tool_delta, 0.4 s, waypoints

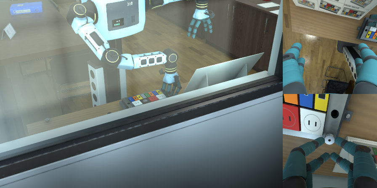R 138 900 1516, 6 100 -7, 79 0 61, 19, tips 19 -18 131, 19 17 131, -19 8 127, -19 -8 128. L 304 628 1722, 0 100 0, -81 0 -59, 112, tips 19 66 131, 19 -66 131, -19 -66 131, -19 66 131. Base. Camera 966, -1 51 86, 100 3 0

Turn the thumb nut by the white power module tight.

R506514498491501400508t500496500i500504500m500511503r500488503 L500500500500500500500 B500500500
